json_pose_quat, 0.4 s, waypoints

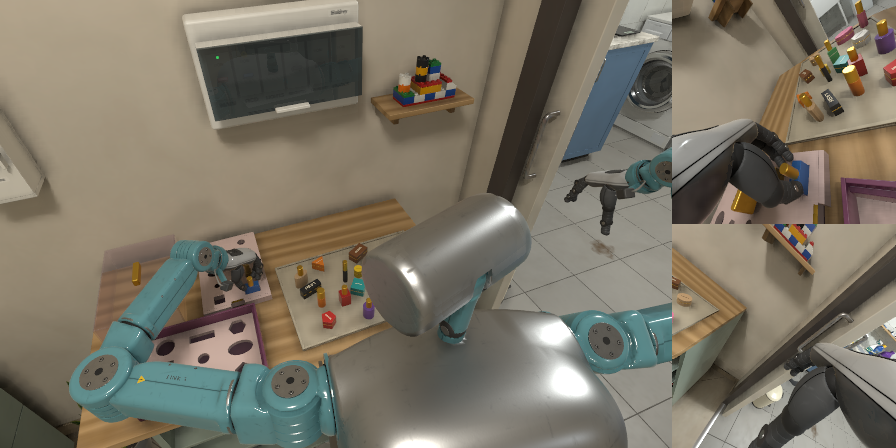R 398 -463 255, 0 0 -100, 100 0 0, 96, tips 15 -12 123, 21 106 124, 4 106 125. L 537 334 60, 3 -2 -100, -73 68 -4, 29, tips 15 -25 125, 24 -69 126, 7 -69 126. Base. Camera -146 208 826, 74 -12 -66, -19 -98 -3
{"right": {"position": [0.398, -0.463, 0.255], "rotation": [0.000, 0.707, 0.707, 0.000], "gripper": 0.096, "thumb": [0.015, -0.012, 0.123], "index": [0.021, 0.106, 0.124], "middle": [0.004, 0.106, 0.125]}, "left": {"position": [0.537, 0.334, 0.060], "rotation": [0.011, -0.398, 0.917, -0.018], "gripper": 0.029, "thumb": [0.015, -0.025, 0.125], "index": [0.024, -0.069, 0.126], "middle": [0.007, -0.069, 0.126]}, "base": [0.000, 0.000, 0.000]}

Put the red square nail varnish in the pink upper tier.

{"left": {"position": [0.525, 0.298, 0.100], "rotation": [0.008, -0.398, 0.917, -0.014]}}
